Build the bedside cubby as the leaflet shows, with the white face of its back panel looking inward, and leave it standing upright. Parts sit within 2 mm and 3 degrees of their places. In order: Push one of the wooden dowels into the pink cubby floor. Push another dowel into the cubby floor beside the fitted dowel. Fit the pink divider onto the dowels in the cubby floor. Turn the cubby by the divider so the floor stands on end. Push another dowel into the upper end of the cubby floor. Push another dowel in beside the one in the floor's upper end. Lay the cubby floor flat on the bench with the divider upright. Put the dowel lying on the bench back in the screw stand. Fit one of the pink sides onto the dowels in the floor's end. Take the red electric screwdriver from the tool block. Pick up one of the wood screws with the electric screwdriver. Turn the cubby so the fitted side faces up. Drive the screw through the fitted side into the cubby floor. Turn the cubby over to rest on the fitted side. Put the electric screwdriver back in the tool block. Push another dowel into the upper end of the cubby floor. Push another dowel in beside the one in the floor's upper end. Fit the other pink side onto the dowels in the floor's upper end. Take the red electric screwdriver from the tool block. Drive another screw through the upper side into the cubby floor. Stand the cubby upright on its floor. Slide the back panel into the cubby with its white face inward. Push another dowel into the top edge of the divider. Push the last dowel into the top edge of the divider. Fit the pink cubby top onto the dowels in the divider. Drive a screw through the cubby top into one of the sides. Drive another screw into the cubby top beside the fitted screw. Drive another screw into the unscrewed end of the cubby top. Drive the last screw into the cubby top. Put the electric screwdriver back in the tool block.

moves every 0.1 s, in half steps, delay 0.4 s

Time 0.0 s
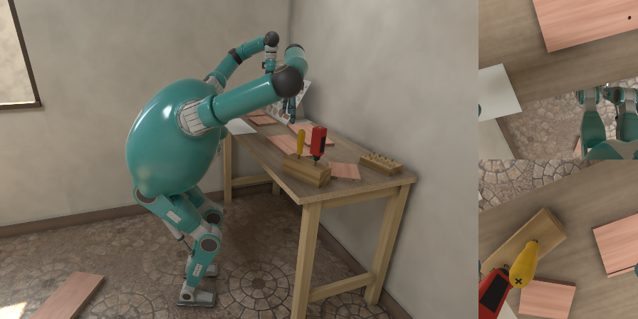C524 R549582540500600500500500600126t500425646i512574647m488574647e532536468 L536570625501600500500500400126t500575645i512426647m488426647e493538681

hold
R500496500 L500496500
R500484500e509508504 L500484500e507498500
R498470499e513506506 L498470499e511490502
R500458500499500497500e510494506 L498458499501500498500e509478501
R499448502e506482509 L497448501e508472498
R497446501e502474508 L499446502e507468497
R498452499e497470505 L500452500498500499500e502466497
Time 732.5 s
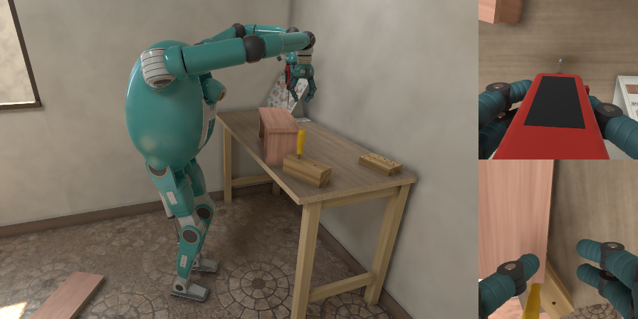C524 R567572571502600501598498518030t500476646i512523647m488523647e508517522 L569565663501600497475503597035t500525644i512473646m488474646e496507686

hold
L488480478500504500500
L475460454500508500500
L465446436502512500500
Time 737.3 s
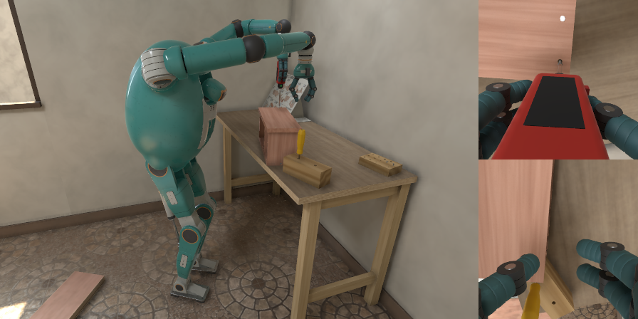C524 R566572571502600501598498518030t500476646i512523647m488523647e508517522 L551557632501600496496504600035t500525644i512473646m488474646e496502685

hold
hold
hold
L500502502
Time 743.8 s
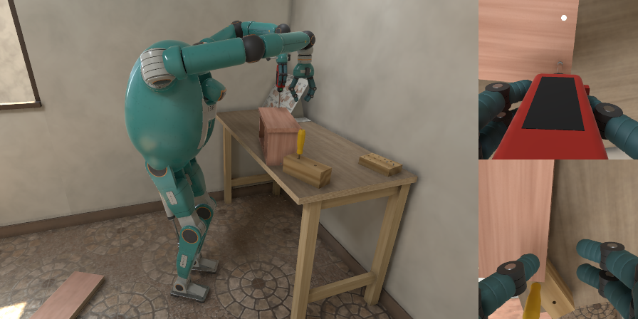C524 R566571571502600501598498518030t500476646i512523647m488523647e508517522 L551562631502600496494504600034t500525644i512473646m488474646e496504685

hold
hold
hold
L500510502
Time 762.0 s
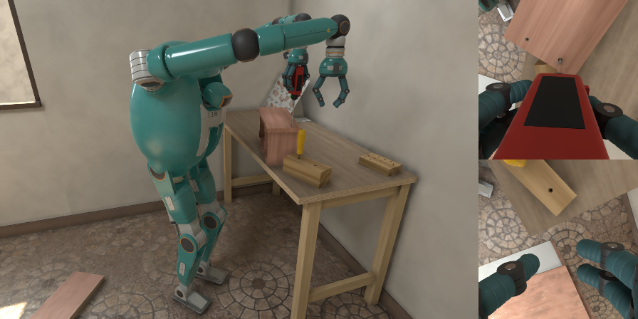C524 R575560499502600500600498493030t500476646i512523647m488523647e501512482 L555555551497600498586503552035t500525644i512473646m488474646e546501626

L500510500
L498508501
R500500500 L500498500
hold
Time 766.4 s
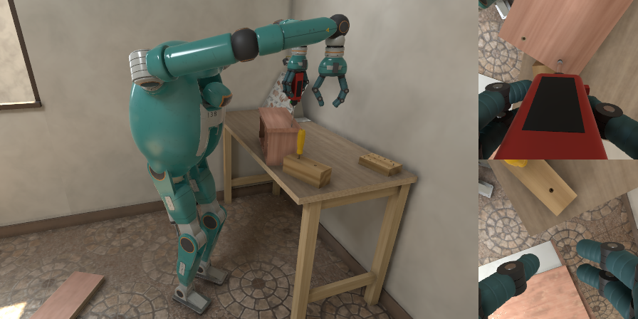C524 R574559499502600500600498493030t500476646i512523647m488523647e501512482 L555560550498600497585503552034t500525643i512473646m488474646e547503626

hold
L501530502
L501530502
L499530503
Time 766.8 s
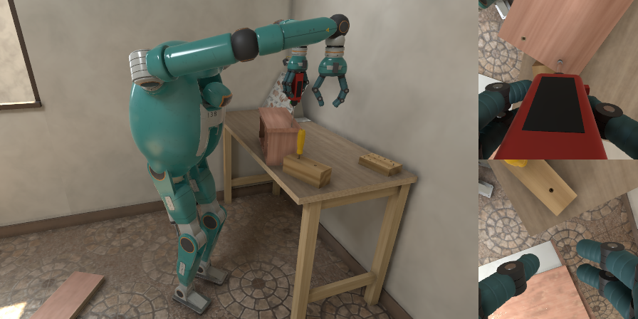C524 R574559499502600500600498493030t500476646i512523647m488523647e501512482 L555560550498600497585503552034t500525643i512473646m488474646e547503626

L499530503
hold
L501532502
hold
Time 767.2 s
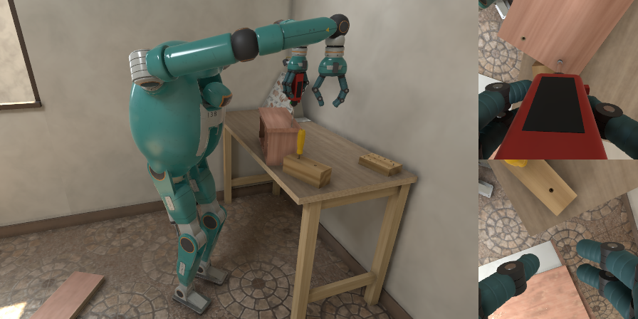C524 R574559499502600500600498493030t500476646i512523647m488523647e501512482 L555561550498600497585503553034t500525643i512473646m488474646e547503626

hold
hold
L499530503
hold
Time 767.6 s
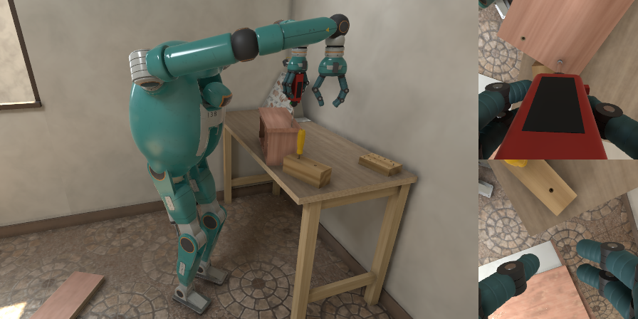C524 R574559499502600500600498493030t500476646i512523647m488523647e501512482 L555561550498600497585503553034t500525643i512473646m488474646e547504626

L499530503
hold
L499530503
hold
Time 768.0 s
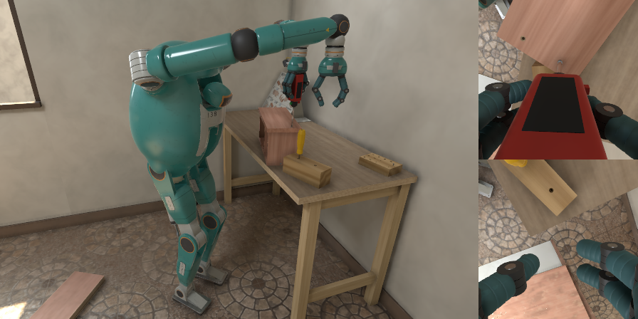C524 R574559499502600500600498493030t500476646i512523647m488523647e501512482 L555561550498600497585503553034t500525644i512473646m488474646e547504626

L500530504
hold
L499530503
L501532502
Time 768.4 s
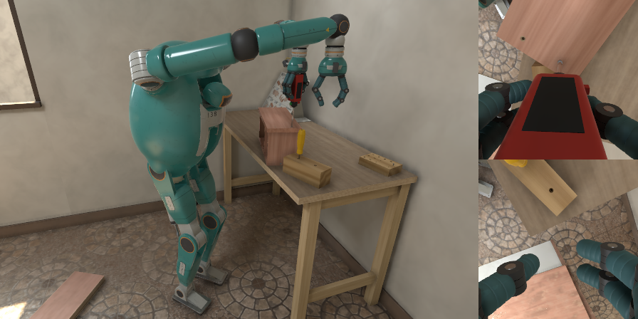C524 R574559499502600500600498493030t500476646i512523647m488523647e501512482 L555562550498600497585503553034t500525644i512473646m488474646e547504626

hold
hold
L499530503
L499530503
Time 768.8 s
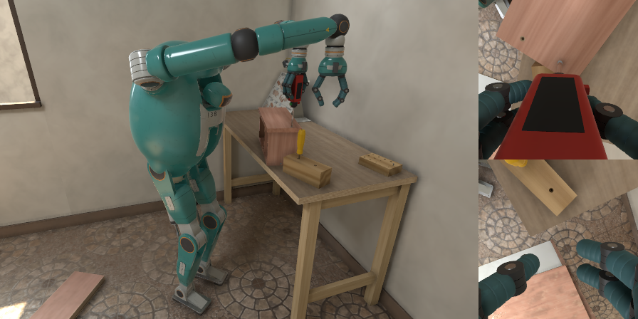C524 R574559499502600500600498493030t500476646i512523647m488523647e501512482 L555562550498600497585503553034t500525643i512473646m488474646e547504626

L499532503
hold
hold
hold
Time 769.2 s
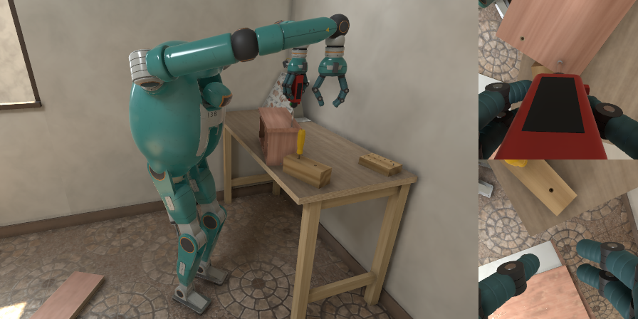C524 R574559499502600500600498493030t500476646i512523647m488523647e501512482 L555562550498600497585503553034t500525643i512473646m488474646e547504626

hold
L499532503
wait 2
L499512503
L501494502
L503476501
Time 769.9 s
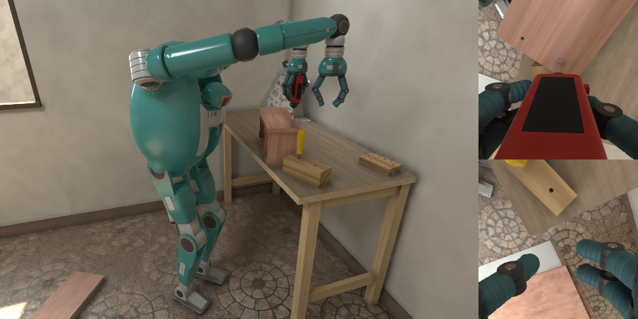C524 R574559499502600500600498493030t500476646i512523647m488523647e501512482 L555562550498600497584503553034t500525643i512473646m488474646e547504626

L506458504
L520448515
L535448523
L543452526
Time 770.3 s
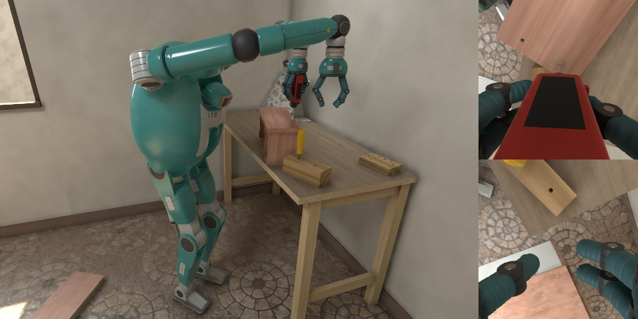C524 R575559499502600500600498493030t500476646i512523647m488523647e501512482 L555559551497600498585504552035t500525644i512473646m488474646e547504626

L541460525
L532468520
L523476516
L512488507
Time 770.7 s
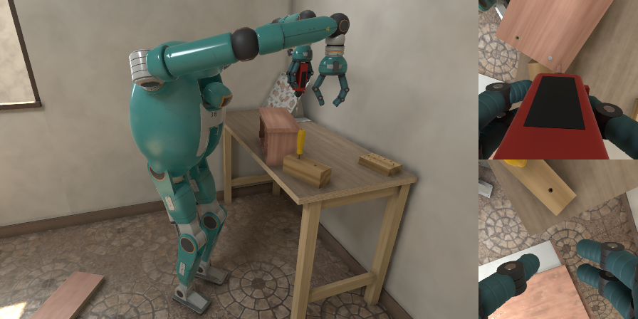C524 R575559499502600500600498493030t500476646i512523647m488523647e501512482 L563548556497600497586504551035t500525644i512473646m488474646e545501628

hold
L502500499
hold
B500500499
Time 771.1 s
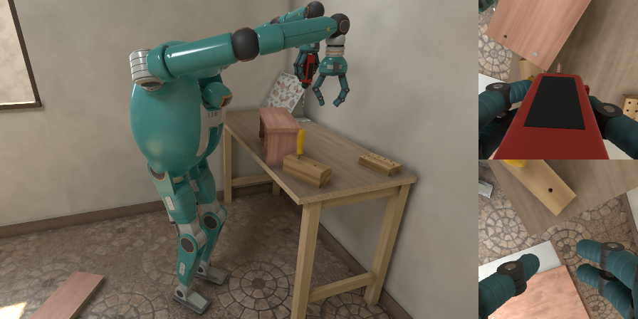C524 R574559499502600500600498493030t500476646i512523647m488523647e501512482 L567543558497600498586504551035t500525644i512473646m488474646e544500629

B503501492
B508503479
B513505464
L505504497 B518506450
B522507440
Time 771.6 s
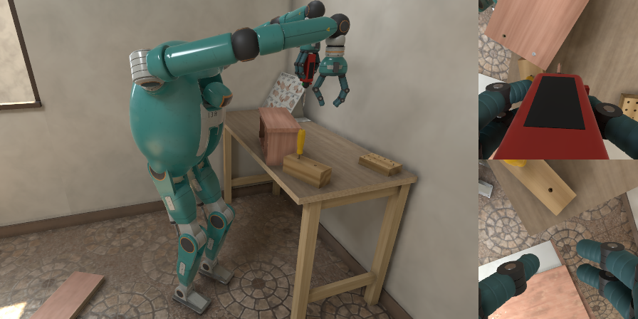C524 R574559497502600500600498491030t500476646i512523647m488523647e501512482 L567543556497600498587503550035t500525644i512473646m488474646e545500628

B524507433
B525507430
B525507430
B523507434
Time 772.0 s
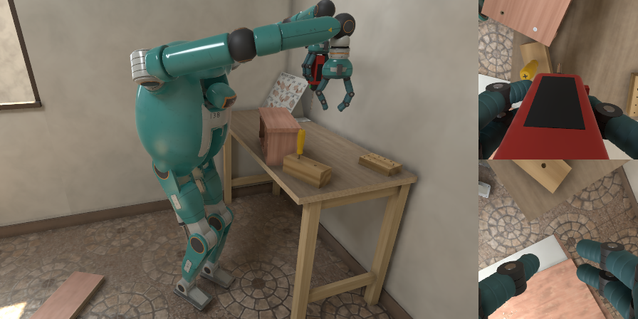C524 R573559479502600500597498478030t500476646i512523647m488523647e498512473 L575543539497600498592504538035t500525644i512473646m488474646e563500612

B520507442
B517506452
B513504465
B507502480
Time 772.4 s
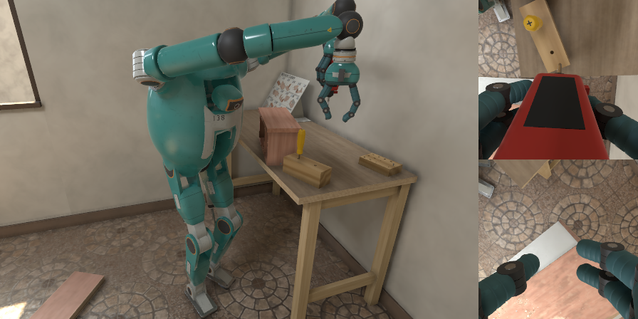C524 R565559448502600499590498456030t500476646i512523647m488523647e491512461 L580543505496600499599504515035t500525644i512473646m488474646e584500583

hold
hold
hold
hold
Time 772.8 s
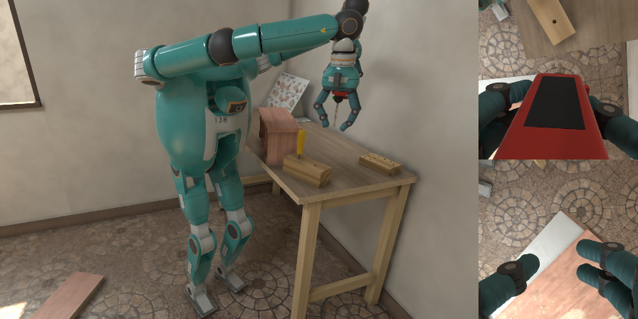C524 R560559436502600499585498448030t500476646i512523647m488523647e487512455 L581544492496600500600504506035t500525644i512473646m488474646e593500566

hold
hold
hold
hold
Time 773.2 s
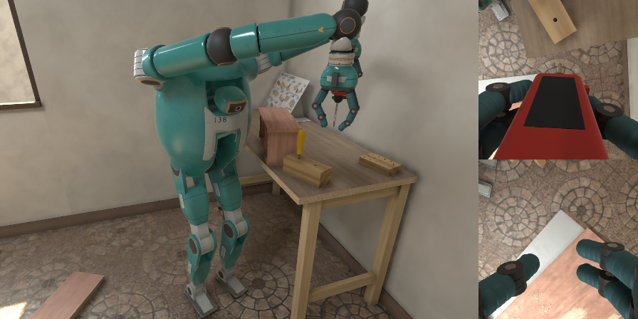C524 R560559437502600499585498448030t500476646i512523647m488523647e487512455 L580543493496600499600504506035t500525644i512473646m488474646e592500566

hold
hold
R500500500 L529514512500490500500
L561530526502480501500
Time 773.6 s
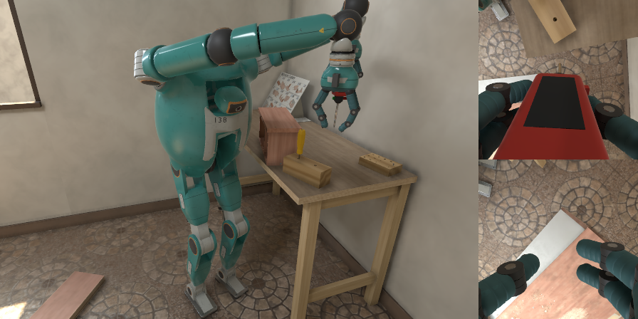C524 R560559437502600499585498448030t500476646i512523647m488523647e487512455 L580543493496600499600504506035t500525644i512473646m488474646e592500566

L584544535502472501500
L593550540502470501500
L594550541502468501500
L594550541502468501500
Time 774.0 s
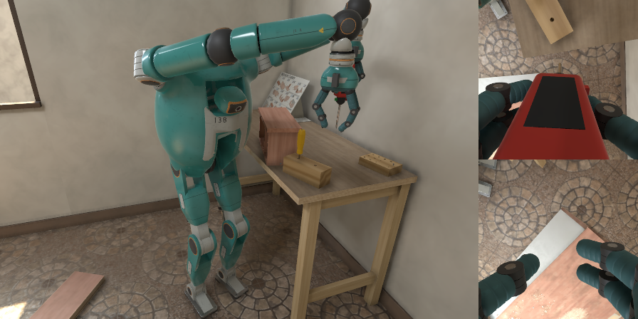C524 R560559437502600499585498448030t500476646i512523647m488523647e487512455 L586547495496600499599504514035t500525644i512473646m488474646e593502569

L594550541503468500500
L594550541501468498500
L593552543500468500500
L593552543500468500500e504518508
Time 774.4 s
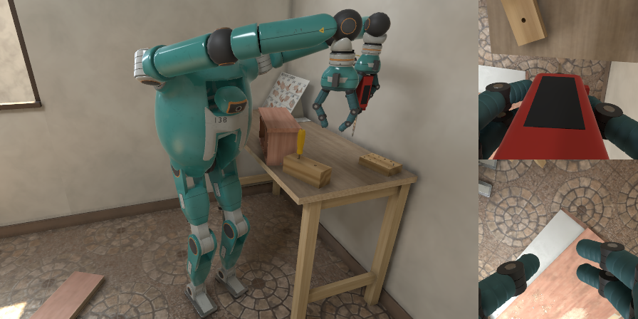C524 R560559437502600499585498448030t500476646i512523647m488523647e487512455 L607558504494600500593505537035t500525644i512473646m488474646e595507577

L593550543501468498500e504516498
L593550543501468496500
L592550544501468496500
L589548542500468497500
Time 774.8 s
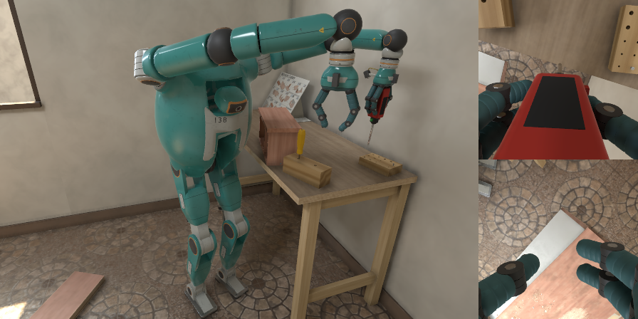C524 R560559437502600499585498448030t500476646i512523647m488523647e487512455 L631571514494600499579505561035t500525644i512473646m488474646e597512580

L578542536498472496500
L564536531499476494500
L549528524500482497500
L537520518500486497500
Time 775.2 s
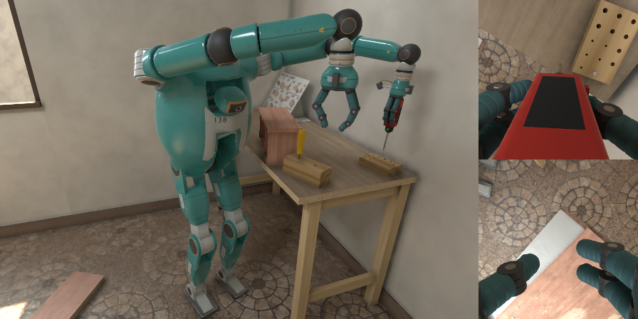C524 R560559437502600499585498448030t500476646i512523647m488523647e487512455 L648581523496600498564504577035t500525644i512473646m488474646e598518577

L520510507
L506500502
hold
hold
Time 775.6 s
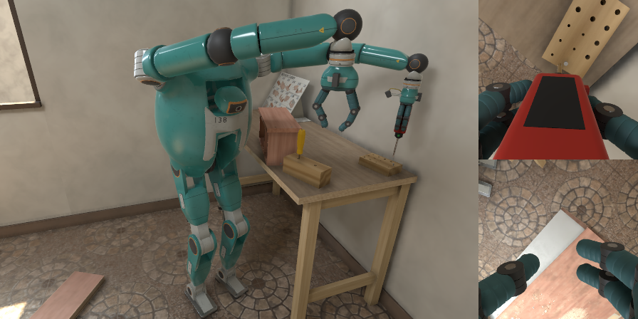C524 R560559437502600499585498448030t500476646i512523647m488523647e487512455 L660588528498600497552504585035t500525644i512473646m488474646e599524572

hold
L499512502
L499524502
L499524502
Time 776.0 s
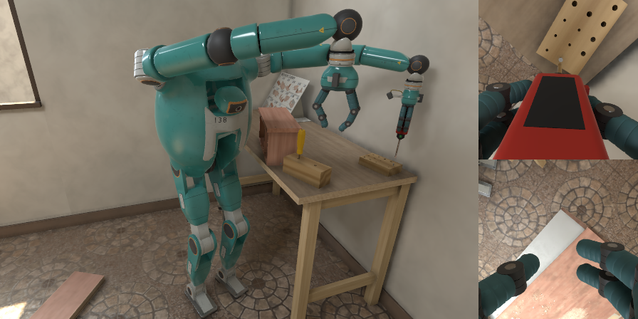C524 R560559437502600499585498448030t500476646i512523647m488523647e487512455 L661589529499600497551504586035t500525644i512473646m488474646e599524571

L498516499
L500508500
L500502500
hold
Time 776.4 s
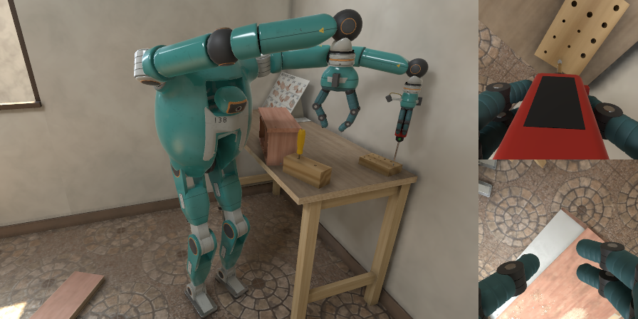C524 R560559437502600499585498448030t500476646i512523647m488523647e487512455 L661593529499600497552503586035t500525644i512473646m488474646e599526571

hold
hold
hold
hold
L499496502
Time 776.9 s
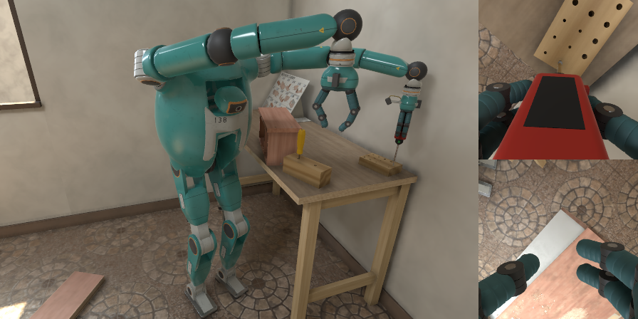C524 R560559437502600499585498448030t500476646i512523647m488523647e487512455 L661594529499600497552503586035t500525644i512473646m488474646e599527571

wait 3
L500500500
L500504500
L498506499
L498508499
L500510500
L500508500
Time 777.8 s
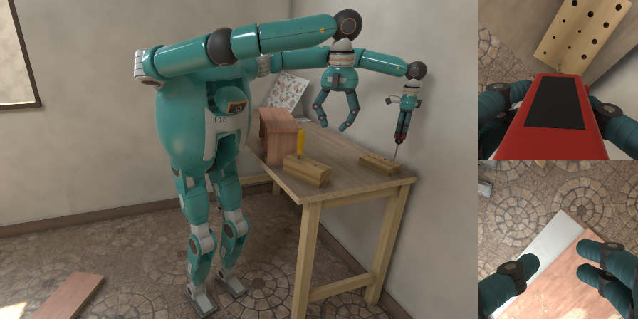C524 R560559437502600499585498448030t500476646i512523647m488523647e487512455 L661594529499600497552503586035t500525644i512473646m488474646e599527572

L500506500500500500500
L502504501
hold
hold
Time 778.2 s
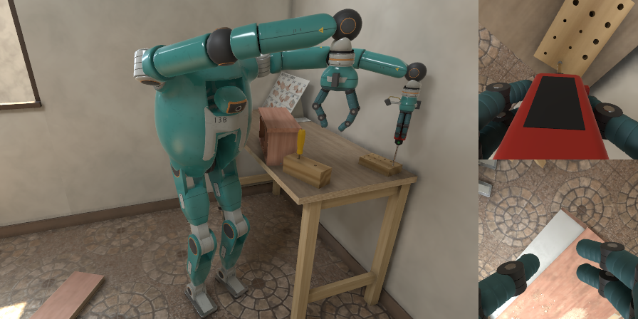C524 R560559437502600499585498448030t500476646i512523647m488523647e487512455 L661595529499600496551504586035t500525644i512473646m488474646e599527571

hold
hold
L500502500
hold
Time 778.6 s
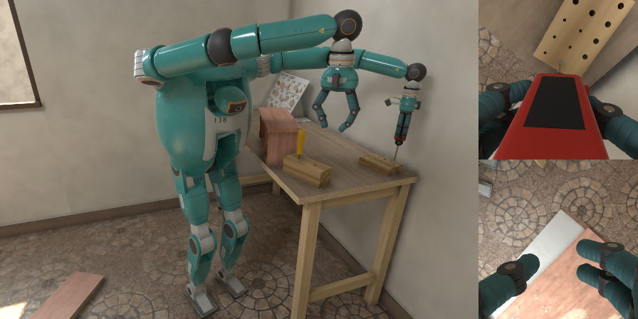C524 R560559437502600499585498448030t500476646i512523647m488523647e487512455 L661596529499600496551504586035t500525644i512473646m488474646e599527572

hold
L500478500
L500452500
L498434499
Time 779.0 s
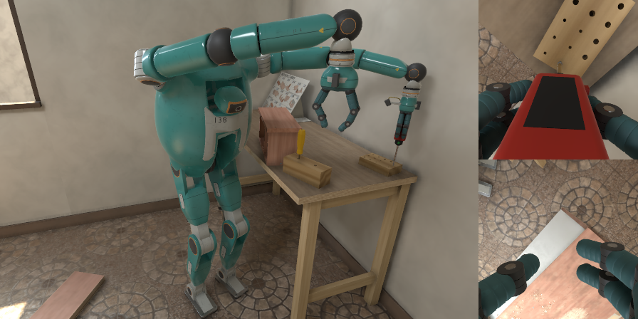C524 R560559437502600499585498448030t500476646i512523647m488523647e487512455 L661596529499600496551504586035t500525644i512473646m488474646e599527572

L492430501
L480418503
L469406504
L461402506
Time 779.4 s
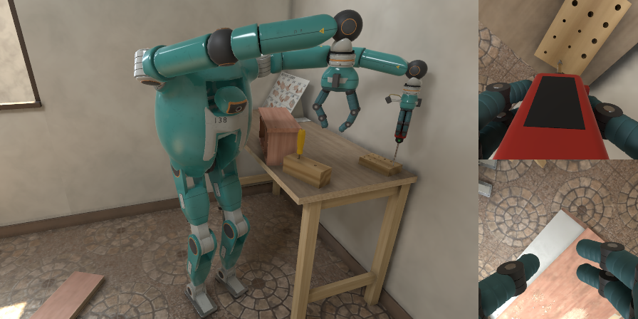C524 R560559437502600499585498448030t500476646i512523647m488523647e487512455 L661589529499600497551504586035t500525644i512473646m488474646e599524573

L454404508
L443410510
L434418511
L434428511
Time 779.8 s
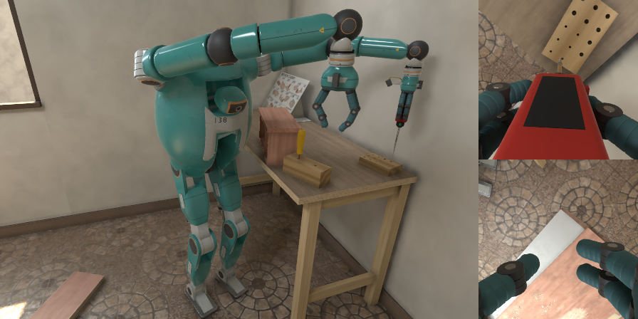C524 R560559437502600499585498448030t500476646i512523647m488523647e487512455 L656571530499600496551503586035t500525644i512473646m488474646e597514580

L440438510
L452452507
L465466504
L480482503
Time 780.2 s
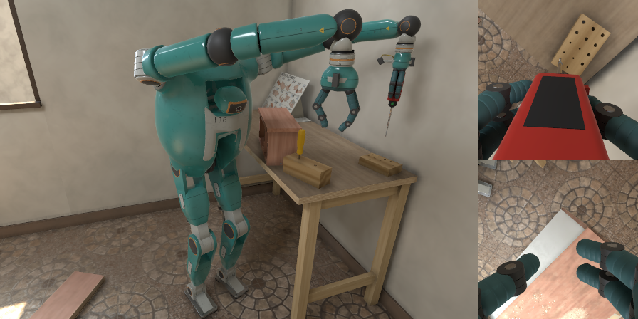C524 R560559437502600499585498448030t500476646i512523647m488523647e487512455 L641550533500600497551503586035t500525644i512473646m488474646e594507590

L494492501
hold
hold
hold
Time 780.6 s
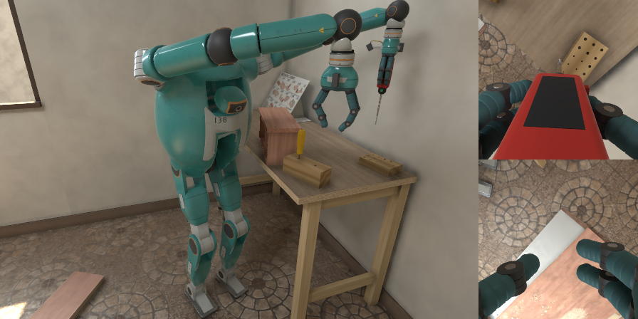C524 R560559437502600499585498448030t500476646i512523647m488523647e487512455 L634543534500600496552503586035t500525644i512473646m488474646e592505595

hold
B498500504
B494499514
B488499529
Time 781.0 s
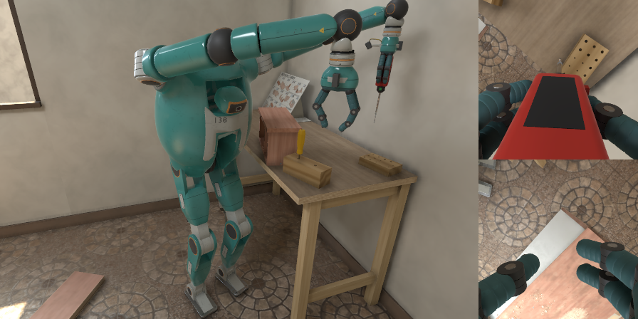C524 R560559437502600499585498448030t500476646i512523647m488523647e487512455 L634543534499600497552503586035t500525644i512473646m488474646e592505594

B483498544
B478497556
B474496565
B472496570
B472496571
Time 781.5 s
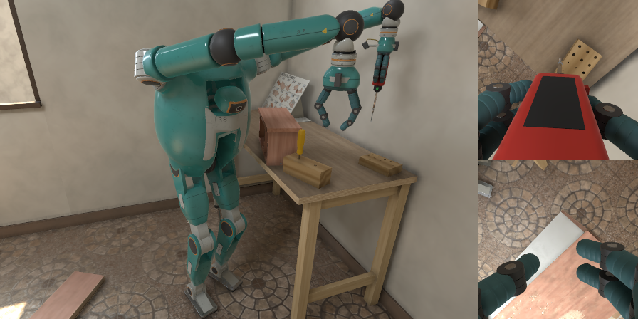C524 R564559445502600500588498453030t500476646i512523647m488523647e491512460 L632543546499600497546503589035t500525644i512473646m488474646e584505608

B474496567
B476496560
B480497551
B485498539
